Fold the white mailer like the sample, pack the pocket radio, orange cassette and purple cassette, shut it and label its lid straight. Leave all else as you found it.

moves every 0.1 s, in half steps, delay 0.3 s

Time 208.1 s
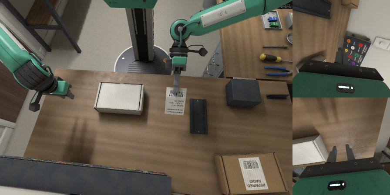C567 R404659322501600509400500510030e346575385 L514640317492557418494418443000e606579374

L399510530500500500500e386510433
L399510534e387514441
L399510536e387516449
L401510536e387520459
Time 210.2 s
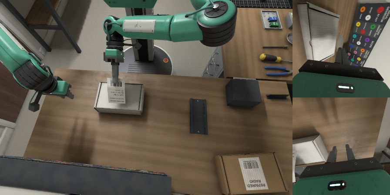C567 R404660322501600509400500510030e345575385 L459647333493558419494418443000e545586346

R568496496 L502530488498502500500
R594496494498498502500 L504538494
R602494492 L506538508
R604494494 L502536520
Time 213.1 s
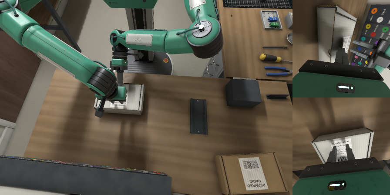C567 R459667318501600508400500509030e385580362 L459667336493557418494418443000e541599345

hold
hold
L500498502
L500492510
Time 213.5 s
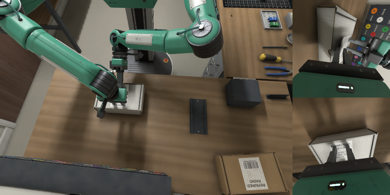C567 R459671318501600508400500509030e385582362 L459667336493557418494418443012e541599345

L500484520
L503474532
L509470536e496486500
R500498504 L533476523e526482499
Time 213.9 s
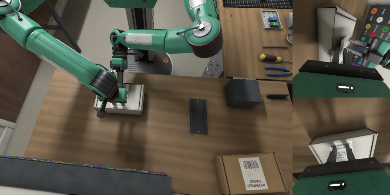C567 R459671318501600508400500509030e385582362 L459666338493557418494418443012e540599345

R500486510 L560484509e558480503
R505482538 L586486500502500500500e590476508
R508484566 L596482496504500500528e610466515
R505502556 L600482492510500500500e627460527
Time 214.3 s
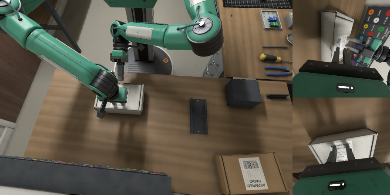C567 R459671318501600508400500509030e385581362 L464661343493557418494418443012e545596345

R500512520 L596480482518500498500
R500522502 L591482470524500497500
R500520500 L587480464528498497500
L583478464530498497500e616454569
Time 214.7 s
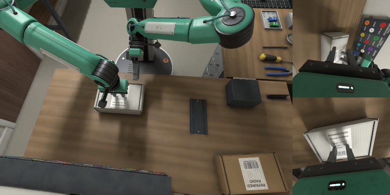C567 R460669328501600508400500509030e382579363 L484657342492562422494421439040e571588351

L579478464532500497500e596458570
R500498504 L565482468526500497500e569470556
R500486510 L548486479518500498500
R503482538 L524494491510500500500
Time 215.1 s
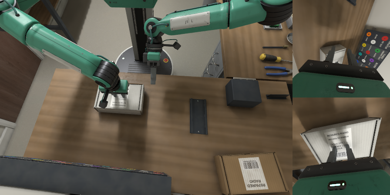C567 R460671328501600508400500509030e382580363 L503653334494577436493436424040e596578366

R504486566 L506494500
R503500554 L498496504
R498514520
R498522502
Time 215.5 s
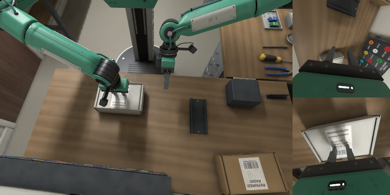C567 R460669333501600508400500509030e380577364 L511651330494584446492446416040e602576372

R498522500
R500514502
R498512502
R498500502
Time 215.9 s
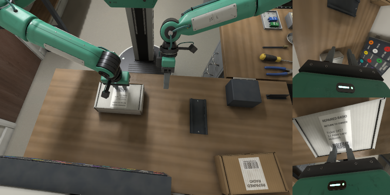C567 R461671337501600508400500509030e380578364 L511651330494584446492445417040e602576372

R496482502
R482452498
R462432495e466460521 L498496504
R432450488
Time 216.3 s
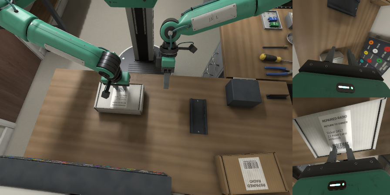C567 R461671337500600508400500509030e380578364 L511651330494584446492445417040e602576372

R409478478
R397494474
R395496474
R395496474
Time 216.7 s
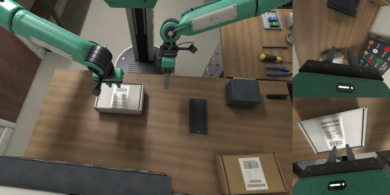C567 R450661335501600508400500509030e369572370 L512651330494584446492445417040e602576372

R397494476
R399496476e453504533
R403496476e459504531
R422496482e471504523
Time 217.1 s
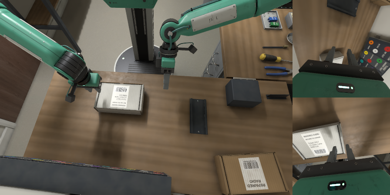C567 R428660328501600509400500509030e355574378 L511651330494584446492445417040e602576372

R446496487
R470496493
R484498496
hold
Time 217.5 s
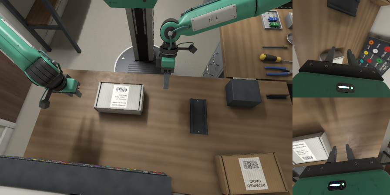C567 R410660324501600509400500509030e347574384 L511651330494584446492445417040e602576372

hold
hold
hold
hold
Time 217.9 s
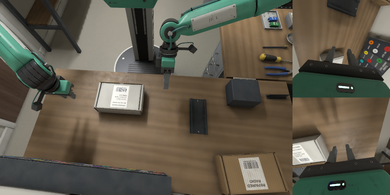C567 R406660322501600509400500509030e347574384 L511651330494584446492445417040e602576372

hold
hold
hold
hold
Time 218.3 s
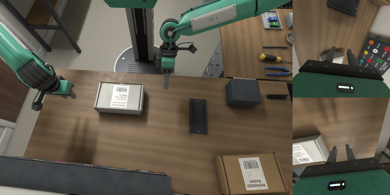C567 R406660322501600509400500509030e347574384 L511651330494584446492445417040e602576372

hold
hold
hold
hold
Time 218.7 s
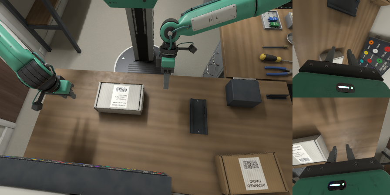C567 R406660322501600508400500509030e347574384 L511651330494584446492445417040e602576372

done
